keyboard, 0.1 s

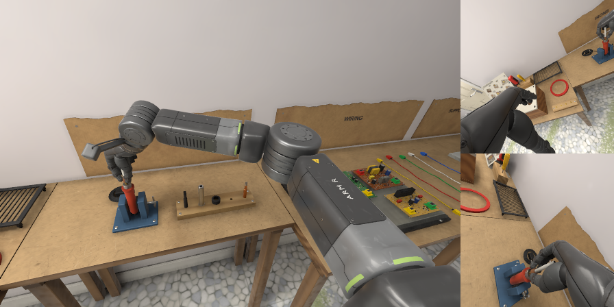R -269 383 446, -1 100 4, -84 -3 55, 6, tips 15 37 124, 23 58 125, 6 58 125, -10 43 56, -22 42 51. L -529 166 -41, 0 100 0, 51 0 -86, 96, tips 15 12 123, 21 -106 124, 4 -106 125, -13 -107 122, -28 -104 102. Base. Head -31 28. Camera 558, 3 54 84, 100 -5 0

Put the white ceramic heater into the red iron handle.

R> r1 x6 thumb -1 0 0
